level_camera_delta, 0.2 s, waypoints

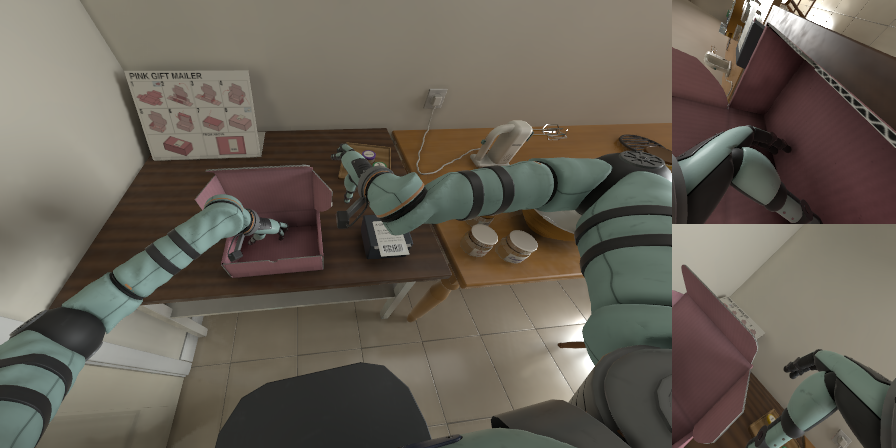R 22 324 377, -24 83 50, -26 -56 79, 81, tips 13 -11 103, 18 89 104, 3 89 105. L -184 555 371, -27 94 22, -88 -16 -45, 80, tips 13 11 103, 23 -74 107, 3 -90 105. Base. Head -11 43. Camera 580, 2 79 61, 100 -3 0

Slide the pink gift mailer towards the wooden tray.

R500501501500500500500t500500500i500500500m500500500 L490510550496501505499t500500500i496498500m500500500 B500500500 E500500
